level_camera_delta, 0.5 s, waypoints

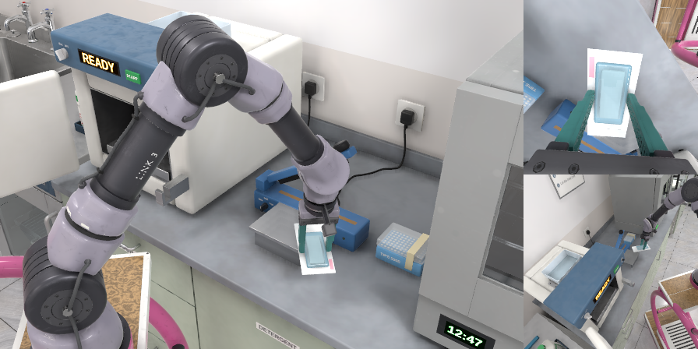R 109 855 1001, -1 98 19, -100 0 -7, 49. Camera 961, -1 55 84, 100 1 0

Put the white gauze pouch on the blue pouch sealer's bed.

R427500583497571501499
